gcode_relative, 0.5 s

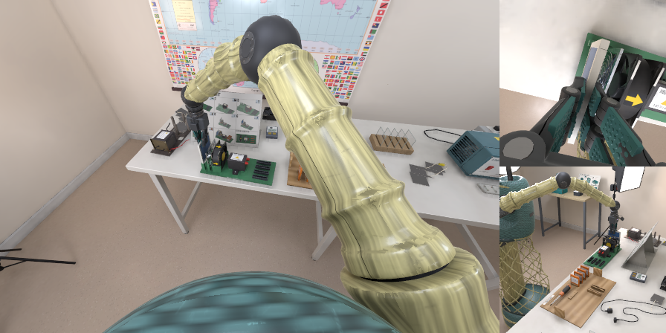R 867 187 163, 1 0 -100, -28 -96 0, 7. Camera 131 -5 731, 70 -4 -72, -5 -100 0

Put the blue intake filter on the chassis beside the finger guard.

G91 G1 X0.0 Y-0.2 Z-11.4 A0.0 B0.0 C0.0 S0.0
